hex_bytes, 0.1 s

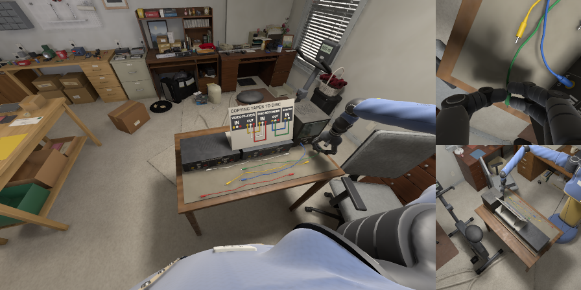R 677 754 614, 8 99 9, -67 -1 74, 1, tips 0 -14 159, 15 7 159, -15 13 162. Base. Camera 811, 0 75 66, 100 1 0

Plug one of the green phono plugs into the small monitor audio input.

8458167DE7D180B695FFF800800800800800800800800800800800800
